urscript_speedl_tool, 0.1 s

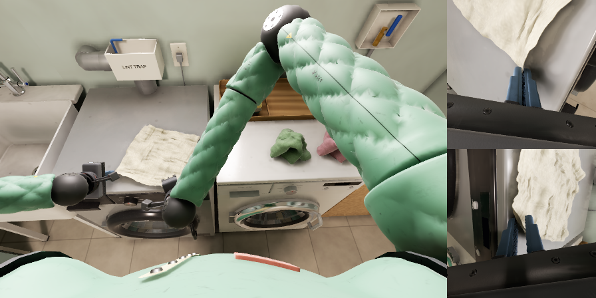R -179 698 313, -31 67 67, -28 -74 61, 13. L -411 698 352, 0 79 61, 0 61 -79, 2. Base. Head 0 56. Camera 723, 0 83 55, 100 -1 0

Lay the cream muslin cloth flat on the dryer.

speedl(in_tool([0.000, 0.000, 0.000, 0.00, 0.00, 0.00]), a=5) # right
rq_move(232) # right
speedl(in_tool([0.000, 0.000, 0.000, 0.00, 0.00, 0.00]), a=5) # left
rq_move(255) # left
set_base([0.000, 0.000, 0.00])
set_head([0.00, 0.00])
